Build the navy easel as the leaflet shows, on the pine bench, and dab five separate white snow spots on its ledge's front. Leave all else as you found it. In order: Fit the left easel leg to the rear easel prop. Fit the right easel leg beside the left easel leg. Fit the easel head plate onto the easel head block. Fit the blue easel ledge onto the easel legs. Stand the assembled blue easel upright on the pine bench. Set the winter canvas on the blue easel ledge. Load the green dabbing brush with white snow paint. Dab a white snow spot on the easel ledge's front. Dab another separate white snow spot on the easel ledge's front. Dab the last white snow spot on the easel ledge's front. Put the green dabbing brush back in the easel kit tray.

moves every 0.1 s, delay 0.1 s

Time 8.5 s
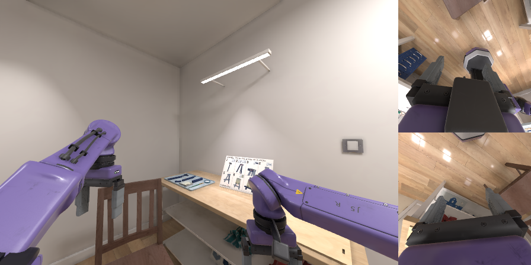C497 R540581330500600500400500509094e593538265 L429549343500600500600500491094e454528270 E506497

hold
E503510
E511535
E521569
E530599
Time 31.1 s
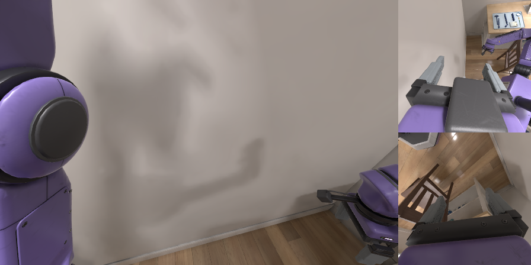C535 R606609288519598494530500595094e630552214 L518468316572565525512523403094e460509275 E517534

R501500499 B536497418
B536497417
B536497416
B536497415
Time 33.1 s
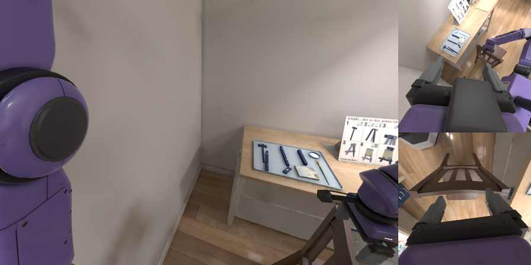C534 R606609288519598494530500595094e629552214 L518468317571565525512523403094e459509275 E517534

R499500501 L498500499 B504499490
R499500500
hold
hold
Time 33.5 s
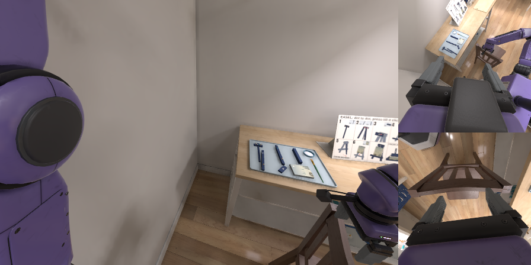C534 R606609288519598494530500595094e629552214 L517468316571566525512523403094e459508273 E517534

L500500500
hold
hold
hold
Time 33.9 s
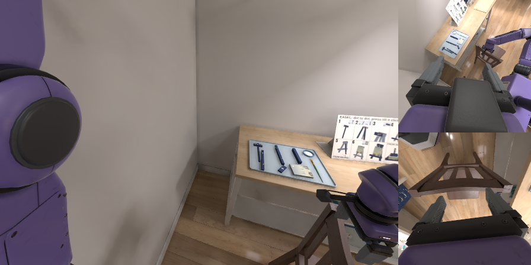C534 R606610288519598494530500595094e629552214 L518468317571566525512523403094e460508272 E517534

hold
B500500500
B504500499
B513500497
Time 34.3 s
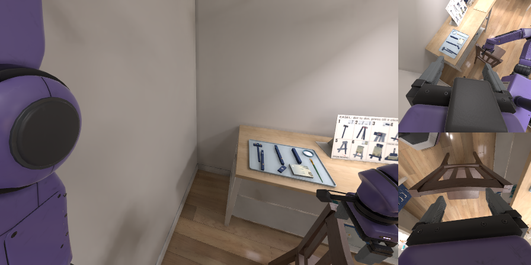C534 R606609288519598494530500595094e629552215 L518468316572565525512523404094e460508273 E517534

B523500496
B533500498
B542500498
B550501496
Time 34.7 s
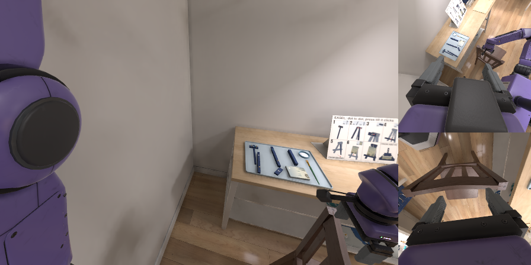C534 R606609288519598494530500595094e629552215 L518468316571565525512524404094e460508273 E517534

B556501493
B562500489
B566500486
B569500486
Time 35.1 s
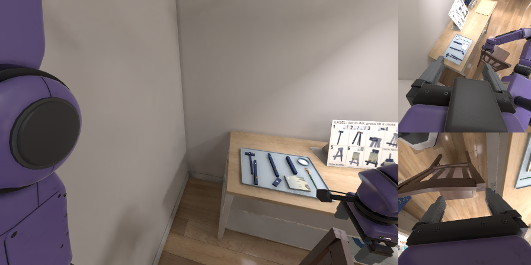C534 R606609288519598494530500595094e629552215 L518468316572565525512523404094e460508273 E517534

B570500485
B569500484
B567500484
B563500484
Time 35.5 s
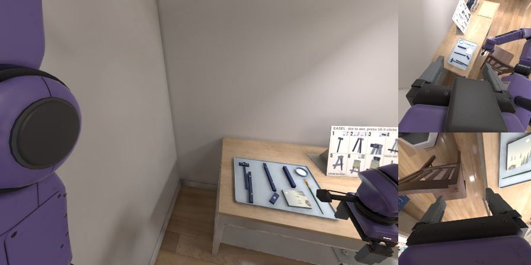C535 R606610288519598494530500595094e629552214 L518468317571566525512523403094e460508272 E517534

B558500485
B552500486
B545500488
B536501490
